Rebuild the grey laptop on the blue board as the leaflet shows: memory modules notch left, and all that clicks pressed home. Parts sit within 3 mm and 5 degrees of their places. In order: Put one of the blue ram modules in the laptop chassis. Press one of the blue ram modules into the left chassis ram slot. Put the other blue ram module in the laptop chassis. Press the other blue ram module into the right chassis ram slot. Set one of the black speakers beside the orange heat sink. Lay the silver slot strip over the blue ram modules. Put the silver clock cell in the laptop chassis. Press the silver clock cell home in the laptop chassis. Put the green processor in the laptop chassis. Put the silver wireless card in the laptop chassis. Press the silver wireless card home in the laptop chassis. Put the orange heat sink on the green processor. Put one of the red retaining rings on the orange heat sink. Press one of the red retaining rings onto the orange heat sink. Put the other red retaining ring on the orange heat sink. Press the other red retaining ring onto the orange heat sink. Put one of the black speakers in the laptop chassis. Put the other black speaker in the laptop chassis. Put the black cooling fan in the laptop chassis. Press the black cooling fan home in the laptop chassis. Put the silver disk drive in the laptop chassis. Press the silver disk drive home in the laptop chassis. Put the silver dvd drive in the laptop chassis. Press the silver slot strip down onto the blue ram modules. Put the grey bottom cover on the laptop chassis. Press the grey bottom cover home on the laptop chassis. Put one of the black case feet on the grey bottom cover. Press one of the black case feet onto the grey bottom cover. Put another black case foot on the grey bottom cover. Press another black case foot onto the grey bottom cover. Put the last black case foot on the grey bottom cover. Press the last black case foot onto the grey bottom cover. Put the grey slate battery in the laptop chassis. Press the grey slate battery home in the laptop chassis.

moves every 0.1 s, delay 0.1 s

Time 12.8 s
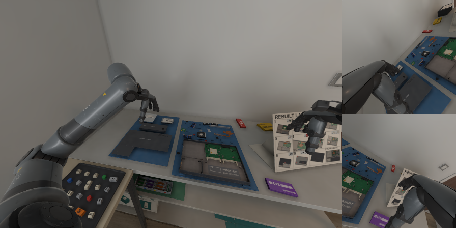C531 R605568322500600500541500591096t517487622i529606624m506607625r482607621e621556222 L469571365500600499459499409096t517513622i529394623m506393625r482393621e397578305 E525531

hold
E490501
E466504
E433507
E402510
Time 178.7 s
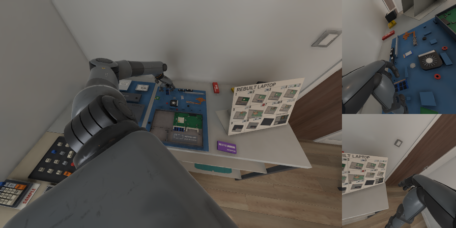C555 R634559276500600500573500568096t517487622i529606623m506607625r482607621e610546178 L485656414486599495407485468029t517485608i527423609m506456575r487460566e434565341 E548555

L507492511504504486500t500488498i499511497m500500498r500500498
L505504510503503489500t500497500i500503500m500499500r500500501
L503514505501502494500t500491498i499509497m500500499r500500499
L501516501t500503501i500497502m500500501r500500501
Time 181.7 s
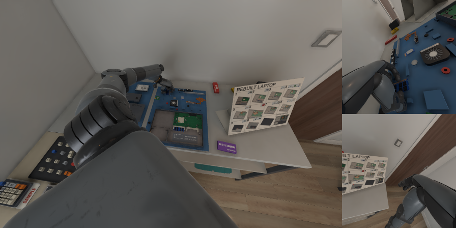C555 R634558276500600500573500568096t517487622i529606623m506607625r482607621e610546178 L488665418502600500404502472014t517477607i525436609m506456575r487460566e440575341 E548555

Lt500497499i500504498m500500498r500500499
Lm500500497r500500497
hold
Lm500500497r500500497
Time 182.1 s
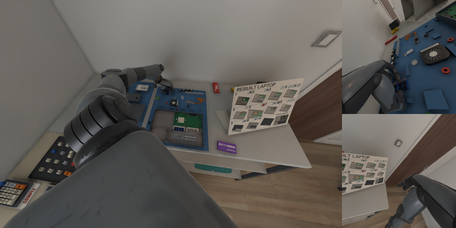C555 R634558276500600500573500568096t517487622i529606623m506607625r482607621e610546178 L488665418502600500404502472013t517475607i526435609m506456573r487460565e440575341 E548555

hold
hold
hold
L501500500
L501498500
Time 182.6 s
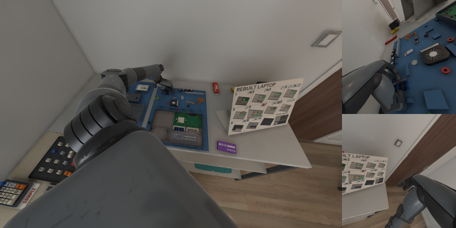C555 R634558276500600500573500568096t517487622i529606623m506607625r482607621e610546178 L488665418502600500404502472013t517475607i526435609m506456570r487460563e440575341 E548555

L501495500
L501491500
L501489499t500497499i499506498m500500499r500499499
L500489499
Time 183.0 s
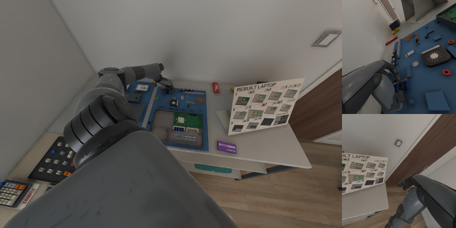C555 R634558276500600500573500568096t517487622i529606623m506607625r482607621e610546177 L488662418502600500404502472013t517475608i526436609m506456570r487460563e438573340 E548555

hold
hold
L500500500
hold
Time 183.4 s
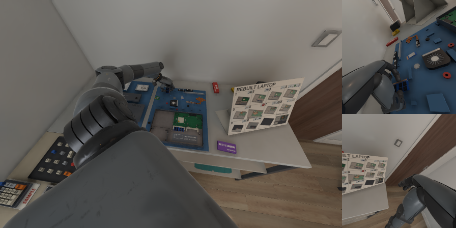C555 R634558276500600500573500568096t517487622i529606623m506607625r482607621e610546178 L488660418502600500404502472013t517475608i525436610m506456569r487459562e437572340 E548555

hold
hold
L500491499500499500500
L501483496500498500500
L506483483500492500500
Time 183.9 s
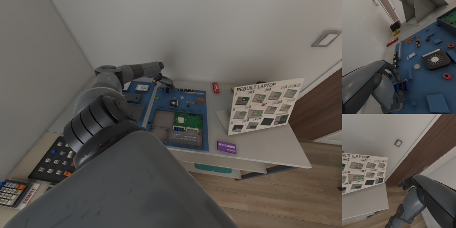C555 R634559276500600500573500568096t517487622i529606623m506607625r482607621e610546178 L488658418502600500404502471013t517475608i525436610m506456569r487459562e435570340 E548555

L512488468500487500500t501498498i499504498
L512493468499488500500
L510497476499491499500e493475499
L508500482500492499500e498479501
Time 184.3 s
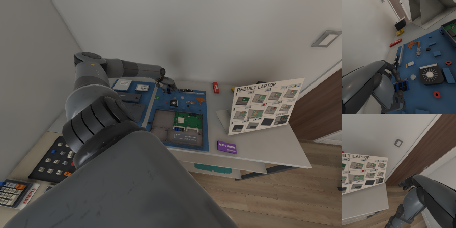C555 R634558276500600500573500568096t517487622i529606623m506607625r482607621e610546178 L492653408501600501409501458012t517475608i525436610m506456569r487459562e426557338 E548555

L506501484500492499500
L506501484499493499500
L508500481499493499500
L510500476499491500500
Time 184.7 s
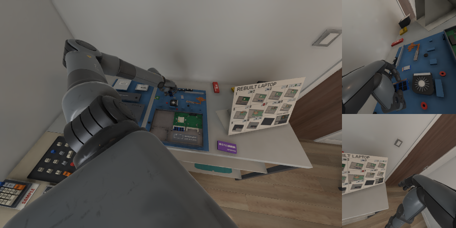C555 R634558276500600500573500568096t517487622i529606623m506607625r482607621e610546178 L494652400502600501415502447012t517474608i526436610m506456569r487459562e424549337 E547555

L511500474499490500500
L510500476500490499500
L510500475500489499500
L514500466500485499500
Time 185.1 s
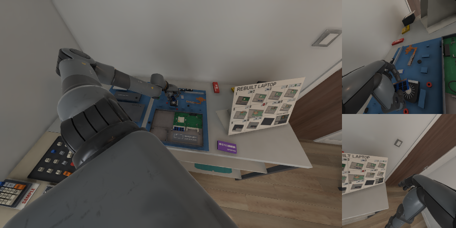C555 R634558276500600500573500568096t517487622i529606623m506607625r482607621e610546178 L499652390501600500423501436012t517474608i526436610m506456569r487459562e418555333 E548555

L518500456500480500500
L519499451500478500500
L520499451500479499500
L520500451500479500500
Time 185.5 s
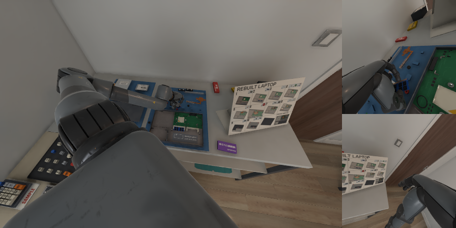C555 R634558276500600500573500568096t517487622i529606623m506607625r482607621e610546178 L506652372502600500444501417012t517474608i526436610m506456569r487459562e413568326 E548555

L520500451500479500500
L520500451500479500500
L520501450499479500500e529548483
L520501450499479500500e535545482
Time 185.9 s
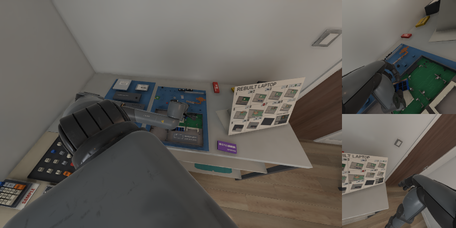C555 R634558276500600500573500568096t517487622i529606623m506607625r482607621e610546178 L515652350503600502474502404012t517474608i526436610m506456569r487459562e418589318 E548555

L520501451499479501500e540543479
L519501453500480501500e541539477
L516503458500482501500e537532477
L510509473499489500500
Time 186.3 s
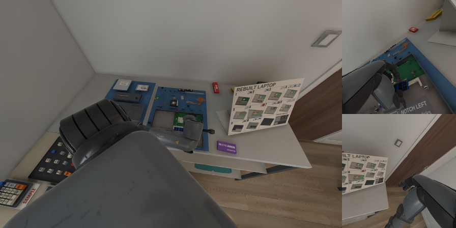C555 R634559276500600500573500568096t517487622i529606623m506607625r482607621e610546178 L524653329503600502506502400012t517474608i526436610m506456569r487459562e434608309 E548555

L505513488499495500500
L501509496
hold
hold
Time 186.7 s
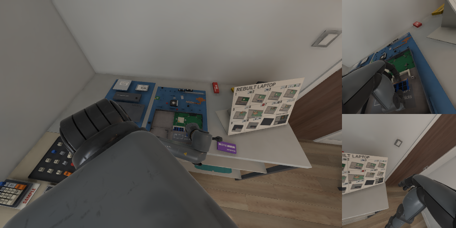C555 R634559276500600500573500568096t517487622i529606623m506607625r482607621e610546178 L527657321502600502517502401012t517474608i526436610m506456569r487459562e440614304 E548555

hold
hold
L501504501500500501500
L501508501501500502500
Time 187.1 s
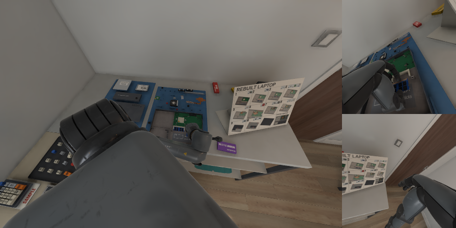C555 R634559276500600500573500568096t517487622i529606623m506607625r482607621e610546178 L526657321502600502517501401012t517474608i526436610m506456569r487459562e440614304 E548555

L501508501
L501508501
L500507500
L499506500
